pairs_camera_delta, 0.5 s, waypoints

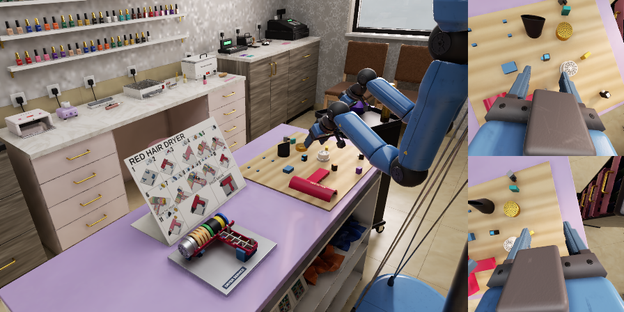R 468 -181 1557, -32 62 71, 70 -35 62, 68. L 326 -55 1393, -17 44 88, 93 -22 29, 60. Base. Camera 730, -4 -89 -46

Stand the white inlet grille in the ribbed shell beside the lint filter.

R: position x=+0 y=+0 z=+0 rotation rx=-0.2 ry=+0.0 rz=+0.1 | L: position x=+63 y=-18 z=+67 rotation rx=+6.1 ry=+2.4 rz=+5.1 | base forward=+0 left=+0 turn_left=+0.0
